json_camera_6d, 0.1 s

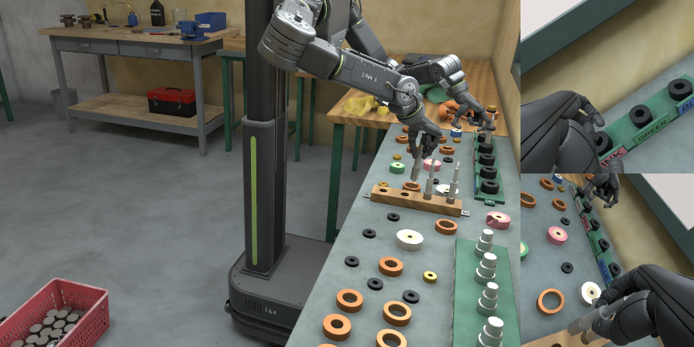R 402 -49 1085, 0 90 43, 96 -13 26, 8, tips 13 29 104, 21 51 105, 5 49 105, -8 35 48, -18 34 43. L 622 -125 1283, -9 97 24, -90 -18 39, 26, tips 13 -12 91, 13 -66 92, 5 -37 62, -9 -34 55, -18 -33 50. Base. Camera 563, 0 -90 -43
{"right": {"position": [0.402, -0.049, 1.085], "rotation": [-0.286, -0.414, 0.864, 0.958, -0.128, 0.256], "gripper": 0.008, "thumb": [0.013, 0.029, 0.104], "index": [0.021, 0.051, 0.105], "middle": [0.005, 0.049, 0.105], "ring": [-0.008, 0.035, 0.048], "little": [-0.018, 0.034, 0.043]}, "left": {"position": [0.622, -0.125, 1.283], "rotation": [-0.421, 0.182, -0.889, -0.903, -0.179, 0.391], "gripper": 0.026, "thumb": [0.013, -0.012, 0.091], "index": [0.013, -0.066, 0.092], "middle": [0.005, -0.037, 0.062], "ring": [-0.009, -0.034, 0.055], "little": [-0.018, -0.033, 0.050]}, "base": [0.000, 0.000, 0.000]}

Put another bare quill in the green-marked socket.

{"right": {"position": [0.459, -0.070, 1.106], "rotation": [-0.286, -0.413, 0.865, 0.958, -0.128, 0.255], "gripper": 0.000, "thumb": [0.015, 0.043, 0.100], "index": [0.018, 0.043, 0.103], "middle": [0.005, 0.042, 0.102], "ring": [-0.008, 0.035, 0.048], "little": [-0.018, 0.034, 0.043]}, "left": {"position": [0.572, -0.082, 1.257], "rotation": [-0.438, 0.178, -0.881, -0.894, -0.187, 0.407], "gripper": 0.027, "thumb": [0.013, -0.012, 0.091], "index": [0.013, -0.066, 0.092], "middle": [0.005, -0.037, 0.062], "ring": [-0.009, -0.034, 0.055], "little": [-0.017, -0.033, 0.049]}, "base": [0.000, 0.000, 0.000]}
